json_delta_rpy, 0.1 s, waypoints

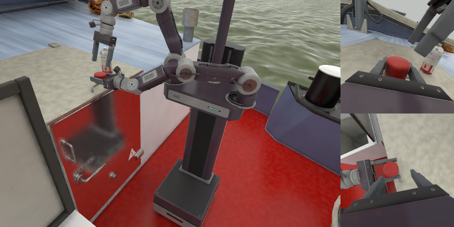R 249 -533 1200, 31 -7 -95, -5 -100 5, 88. L 283 -535 1127, -5 -99 -10, -100 5 0, 64. Camera 1015 273 1639, -74 -36 -58, -48 87 7

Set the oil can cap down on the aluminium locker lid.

{"right": {"position": {"x": 36.0, "y": 15.0, "z": -61.1}, "rotation": {"roll": 0.8, "pitch": 0.5, "yaw": 0.1}}, "left": {"position": {"x": -0.4, "y": 0.0, "z": 0.1}, "rotation": {"roll": 0.0, "pitch": 0.0, "yaw": -0.2}, "grip": 0.49}}
